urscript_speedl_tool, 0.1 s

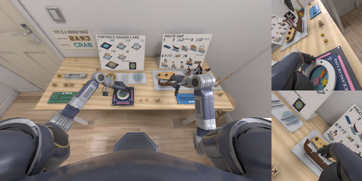R 256 523 350, 0 100 0, -18 0 98, 96, tips 15 -12 123, 21 106 124, 4 106 125, -13 107 122, -28 104 102. L -109 627 358, 1 100 -3, -98 1 -22, 96, tips 15 1 125, 22 -112 122, 3 -108 127, -9 -37 59, -21 -38 54. Base. Head 0 58. Camera 666, 0 85 53, 100 0 0

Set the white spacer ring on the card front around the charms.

speedl(in_tool([0.000, 0.000, 0.000, 0.00, 0.00, 0.00]), a=5) # right
rq_move(0) # right
set_thumb([0.000, 0.000, 0.000]) # right
set_index([0.000, 0.000, 0.000]) # right
set_middle([0.000, 0.000, 0.000]) # right
set_ring([0.000, 0.000, 0.000]) # right
set_little([0.000, 0.000, 0.000]) # right
speedl(in_tool([0.001, 0.001, 0.017, 0.00, 0.00, 0.00]), a=5) # left
rq_move(40) # left
set_thumb([0.000, 0.000, 0.000]) # left
set_index([0.000, 0.000, 0.000]) # left
set_middle([0.000, 0.000, 0.000]) # left
set_ring([0.000, 0.000, 0.000]) # left
set_little([0.000, 0.000, 0.000]) # left
set_base([0.000, 0.000, 0.00])
set_head([0.00, 0.00])
